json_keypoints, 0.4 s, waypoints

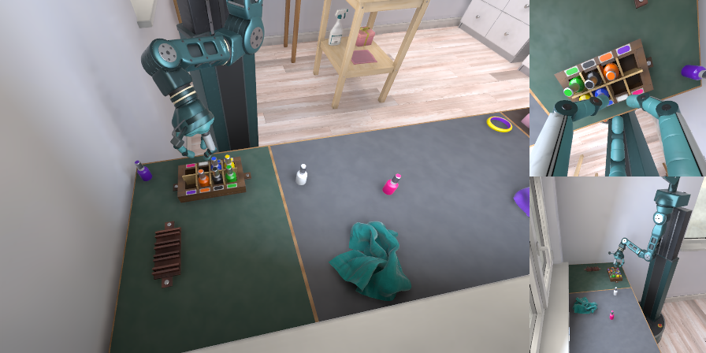R 211 -281 115, -1 -6 -100, -98 -21 2, 31, tips 0 -24 152, 21 12 152, -21 12 152. Base. Camera 689 -418 622, -47 36 -80, 61 79 -1
{"arm": {"points": [212.6, -273.3, 234.6, 236.6, -275.6, 114.3, 186.2, -286.2, 115.5], "thumb": [0.0, -23.8, 152.1], "index": [20.8, 12.0, 152.1], "middle": [-21.1, 12.2, 152.5]}, "base": [0.0, 0.0, 0.000]}

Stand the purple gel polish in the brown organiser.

{"arm": {"points": [146.0, -351.7, 225.4, 155.9, -393.7, 110.4, 105.6, -382.2, 113.5], "thumb": [0.0, -23.5, 152.1], "index": [20.6, 11.9, 152.1], "middle": [-20.9, 12.0, 152.4]}}
